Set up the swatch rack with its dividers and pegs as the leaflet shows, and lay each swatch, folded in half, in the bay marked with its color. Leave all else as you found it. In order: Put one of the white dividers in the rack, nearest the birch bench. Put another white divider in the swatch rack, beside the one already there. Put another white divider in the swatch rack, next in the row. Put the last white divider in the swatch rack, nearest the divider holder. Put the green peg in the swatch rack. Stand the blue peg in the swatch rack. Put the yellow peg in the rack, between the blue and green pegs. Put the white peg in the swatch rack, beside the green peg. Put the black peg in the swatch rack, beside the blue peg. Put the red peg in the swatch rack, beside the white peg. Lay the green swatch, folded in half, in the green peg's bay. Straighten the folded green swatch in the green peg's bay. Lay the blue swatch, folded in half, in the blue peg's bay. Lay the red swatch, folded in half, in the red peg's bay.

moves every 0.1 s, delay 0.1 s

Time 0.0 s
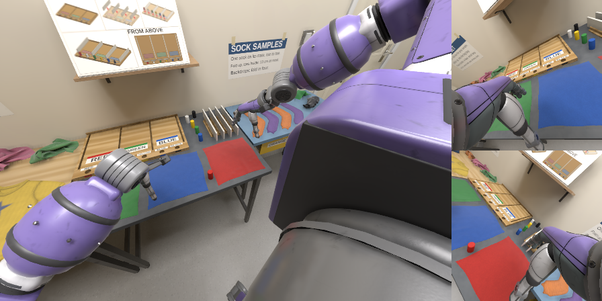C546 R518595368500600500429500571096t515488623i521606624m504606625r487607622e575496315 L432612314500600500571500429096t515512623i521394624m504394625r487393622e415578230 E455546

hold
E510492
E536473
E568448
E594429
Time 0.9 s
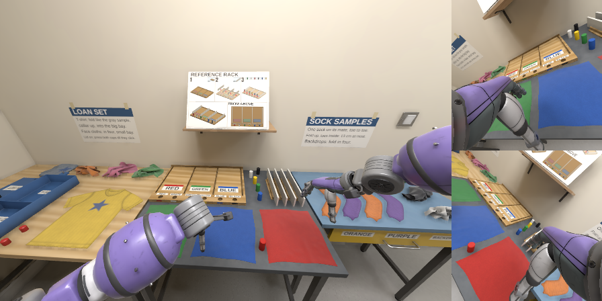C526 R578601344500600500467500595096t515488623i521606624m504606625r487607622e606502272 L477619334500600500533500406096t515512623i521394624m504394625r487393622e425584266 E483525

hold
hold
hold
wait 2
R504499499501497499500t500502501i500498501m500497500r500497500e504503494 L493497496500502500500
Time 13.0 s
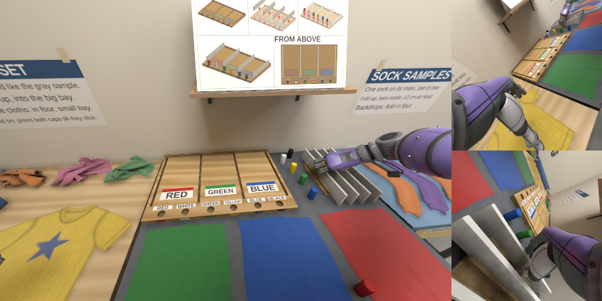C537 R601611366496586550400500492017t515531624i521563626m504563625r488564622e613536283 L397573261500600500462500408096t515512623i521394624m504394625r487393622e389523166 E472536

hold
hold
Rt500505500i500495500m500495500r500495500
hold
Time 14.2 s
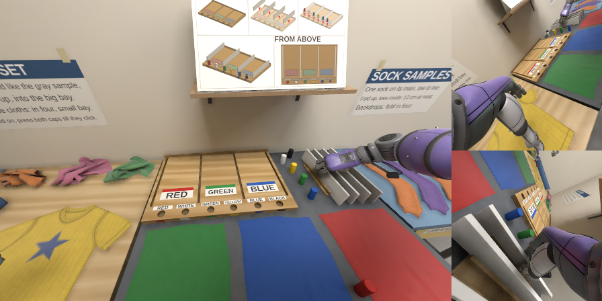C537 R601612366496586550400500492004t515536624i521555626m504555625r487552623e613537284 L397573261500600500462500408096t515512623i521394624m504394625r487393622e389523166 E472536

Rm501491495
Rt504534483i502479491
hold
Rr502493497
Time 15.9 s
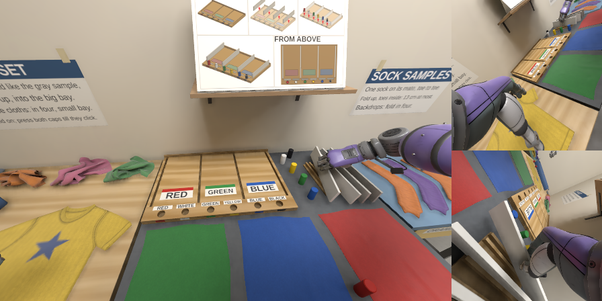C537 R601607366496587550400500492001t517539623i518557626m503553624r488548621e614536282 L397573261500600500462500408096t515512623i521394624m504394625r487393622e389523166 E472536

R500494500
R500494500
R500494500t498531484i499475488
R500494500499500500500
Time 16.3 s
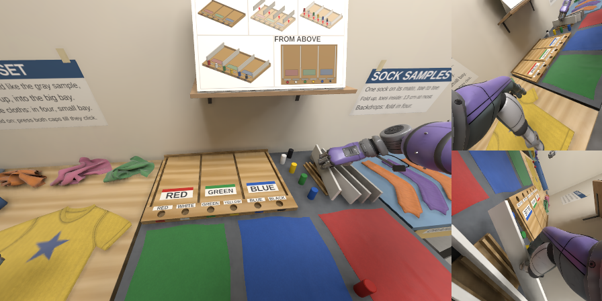C537 R601604366496586550400500492001t518539623i520557627m503553625r487549621e614535281 L397573261500600500462500408096t515512623i521394624m504394625r487393622e389523166 E472536

R500494500
R500494500
R500494500
R500494500
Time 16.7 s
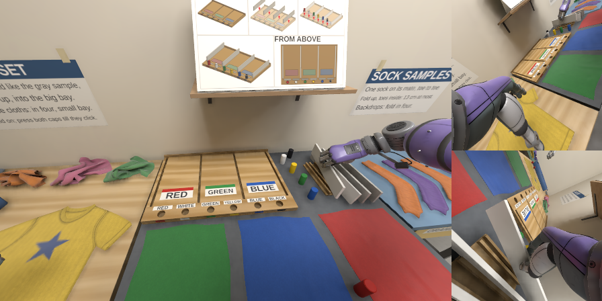C537 R601602366496587549400500492001t517539624i521556627m503553625r487550622e614535280 L397573261500600500462500408096t515512623i521394624m504394625r487393622e389523166 E472536

R500494500
R500494500t497531484r502494497
R500494500
R500494500
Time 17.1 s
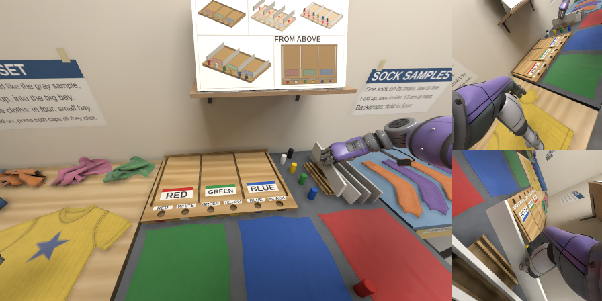C537 R601599366496587549400500492001t517539624i521556627m503553625r487550622e615534280 L397573261500600500462500408096t515512623i521394624m504394625r487393622e389523166 E472536

R500495499
R500495499
R500497500t496531484
hold
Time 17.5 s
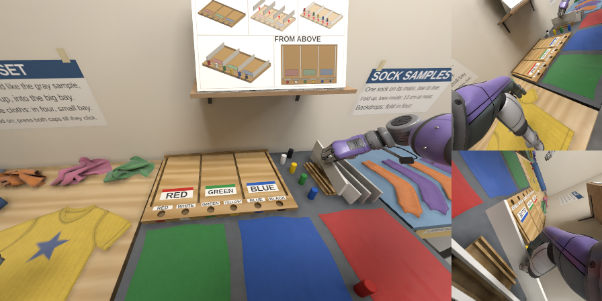C537 R601597366496587549400500492001t517539624i521556627m503553625r488550622e615534279 L397573261500600500462500408096t515512623i521394624m504394625r487393622e389523166 E472536

hold
hold
Rt495531484
hold
hold
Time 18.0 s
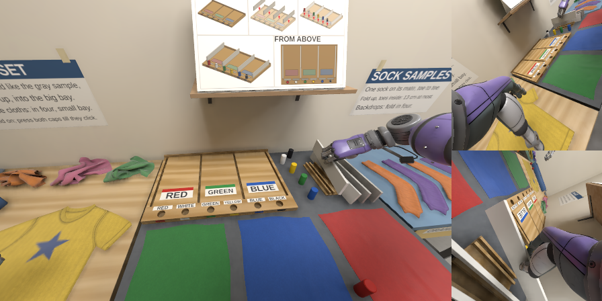C537 R601597366496587549400500492001t517539624i521556626m503553625r488550622e615534279 L397573261500600500462500408096t515512623i521394624m504394625r487393622e389523166 E472536

hold
hold
R491499499
R481499498
R471500497501499499500t494531485m502492496
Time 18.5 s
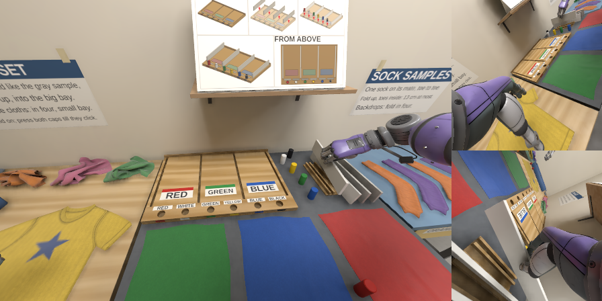C537 R600597366496587549400500492001t517538624i521556626m503553625r488550622e615534278 L397573261500600500462500408096t515512623i521394624m504394625r487393622e389523166 E472536

R463500496501497499500
R459499495
R459499495500498500500
R460499496500497500500t494532484i498477489m500493497
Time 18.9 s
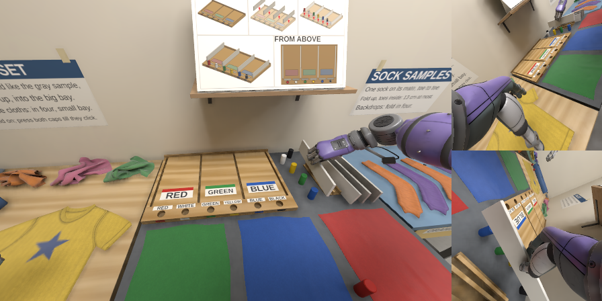C537 R584597364496587550401501489001t516538624i522555626m505553625r488550622e616532276 L397573261500600500462500408096t515512623i521394624m504394625r487393622e389523166 E472536

R459499496501497500500
R458499496501497500500
R460499496500497500500
R459500496500497500500
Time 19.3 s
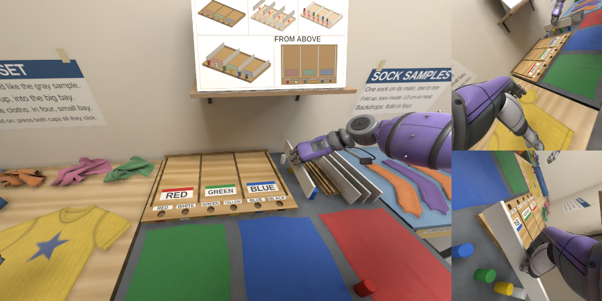C537 R566596363494586551401502485001t516538624i520555626m505553625r488550622e615532278 L397573261500600500462500408096t515512623i521394624m504394625r487393622e389523166 E472536

R458500496501498500500
R458500497501498500500
R459500497500498500500
R460501498500498500500
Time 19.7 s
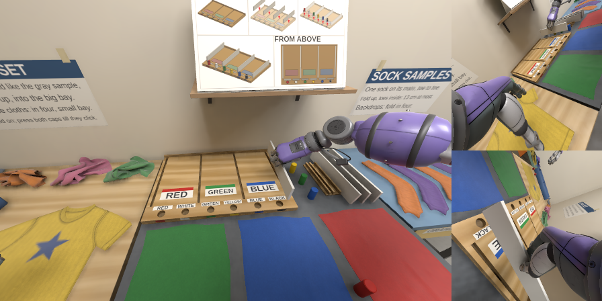C537 R548596361493586551402503482001t516538624i520555626m505553625r488550622e612534284 L397573261500600500462500408096t515512623i521394624m504394625r487393622e389523166 E472536

R460501498500498500500
R459501498500497500500
R458501498
R458502498500498500500e482506522
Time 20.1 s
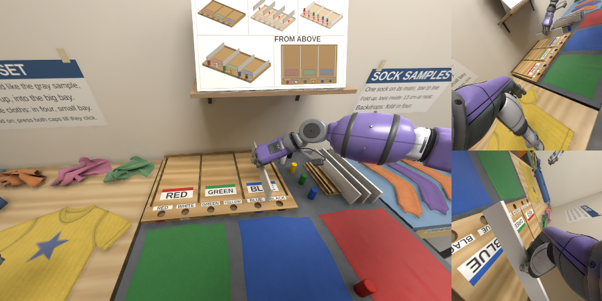C537 R530597360492586550402503478001t516538624i520555626m505553625r488550622e607537292 L397573261500600500462500408096t515512623i521394624m504394625r487393622e389523166 E472536

R459501499500498500500e480505522
R459501499500498501500e477504523
R459502498500498501500
R459501499501498500500
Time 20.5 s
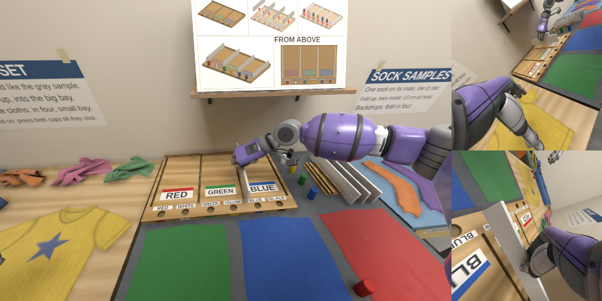C537 R512598360490586550403503476001t516538624i520555626m505553625r488550622e598540302 L397574261500600500462500408096t515512623i521394624m504394625r487393622e389523167 E472536

R458501498501498500500
R458501498500498500500
R460501498500498500500
R459501498500498500500
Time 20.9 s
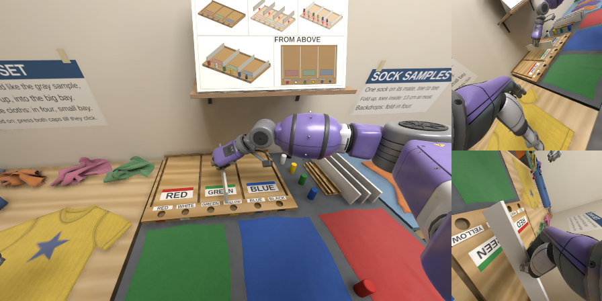C537 R494599359489586550404503473001t516538624i520555626m505553625r488550622e586543311 L397574261500600500462500408096t515512623i521394624m504394625r487393622e389523167 E472536

R459501499500498500500e468502516
R458501499501498501500e466501515
R459501500501498501500
R459503500
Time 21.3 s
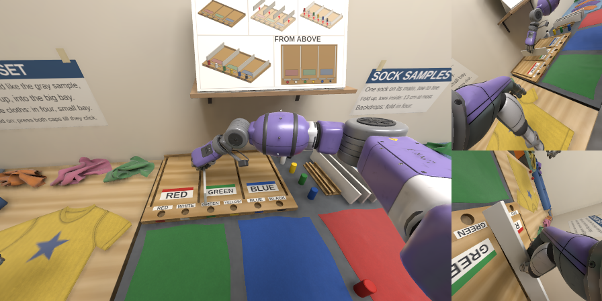C537 R475599359487586549405503470001t516538624i520555626m505553625r488550622e572544319 L397574261500600500462500408096t515512623i521394624m504394625r487393622e389523166 E472536

R459504502500499500500
R459504503
R460504504
R459505505
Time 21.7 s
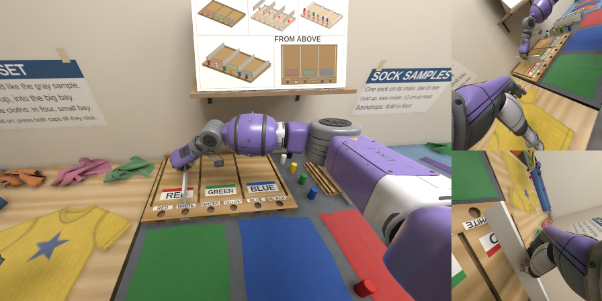C537 R457601360486586549405503468001t516538624i520555626m505553625r488550622e555547323 L397573261500600500462500408096t515512623i521394624m504394625r487393622e389523166 E472536

R460506505e458502500
R459506505
R461505505
R469504504
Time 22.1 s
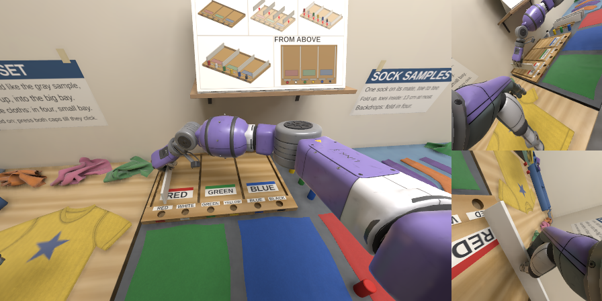C537 R439603362486586549405503468001t516538624i520555626m505553625r488550622e536549323 L397574261500600500462500408096t515512623i521394624m504394625r487393622e389523166 E472536

R478503503t494531484
R488501502
hold
R500500500
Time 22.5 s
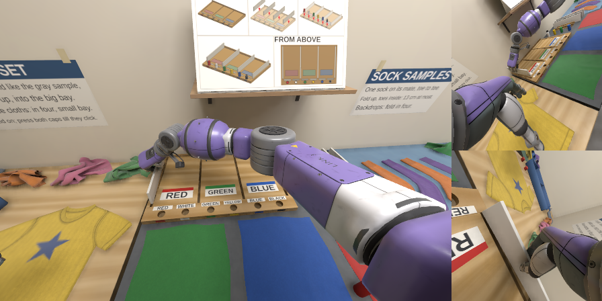C537 R429605363486586549405503468002t515538624i520555626m505553625r488550622e524550320 L397574261500600500462500408096t515512623i521394624m504394625r487393622e389523166 E472536

hold
hold
hold
R500501500500501499500
R500503500501502498500
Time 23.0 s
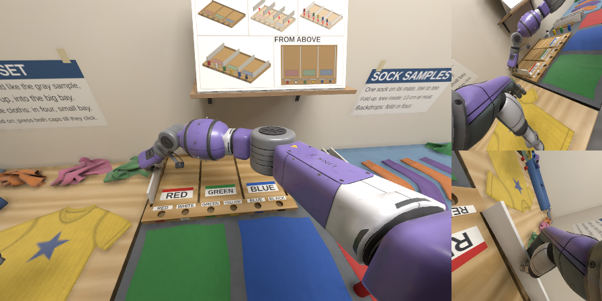C537 R429605363486586549405503468001t515538624i520555626m505553625r488550622e524551320 L397574261500600500462500408096t515512623i521394624m504394625r487393622e389523166 E472536

R500503499501503498500
R500503499500503499500
R500503500500503499500
R500503500500502498500
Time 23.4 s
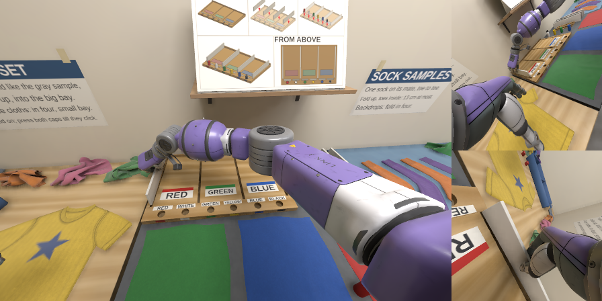C537 R429606363490586550404505472001t515538624i520555626m505553625r488550622e523550320 L397574261500600500462500408096t515512623i521394624m504394625r487393622e389523166 E472536

R500502499
R500501499501501499500
hold
R500499500500500500500
